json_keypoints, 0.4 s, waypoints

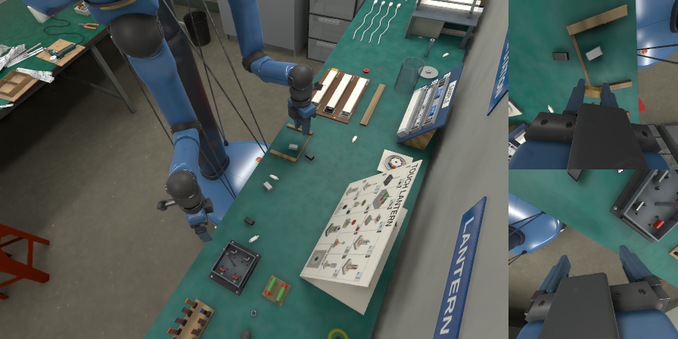R 268 -424 67, 3 -4 -100, 67 -74 5, 94. L 381 48 74, 5 -4 -100, -89 45 -6, 32. Base. Camera 670 -611 908, -36 42 -83, 86 49 -12
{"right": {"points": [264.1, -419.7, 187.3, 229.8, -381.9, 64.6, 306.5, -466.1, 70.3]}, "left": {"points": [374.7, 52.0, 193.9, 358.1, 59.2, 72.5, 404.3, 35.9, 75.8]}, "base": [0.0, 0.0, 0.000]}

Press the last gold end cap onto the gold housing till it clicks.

{"left": {"points": [354.5, 161.4, 191.8, 341.5, 163.5, 70.5, 384.8, 157.1, 73.7]}, "base": [0.0, 0.1, 0.000]}
